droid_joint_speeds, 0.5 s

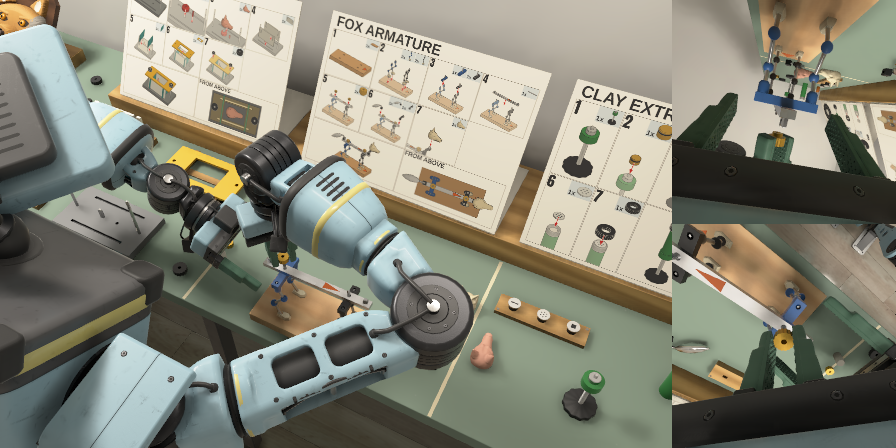R joints 126 47 -82 122 -80 99 -154, 420 -189 164, 0 0 -100, -77 64 0, 19. L joints 131 15 -115 110 -7 -2 101, 419 -160 130, 1 -91 -41, 100 1 -1, 90. Torso joints 362. Base. Camera -91 -595 991, 56 33 -76, 48 -87 -3

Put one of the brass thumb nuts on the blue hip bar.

[0.00, 0.00, 0.00, 0.00, 0.00, 0.00, 0.00, 1.00, -0.07, -0.15, 0.01, -0.13, 0.02, -0.05, -0.02, 0.19, 0.000, 0.000, 0.000, 0.000]
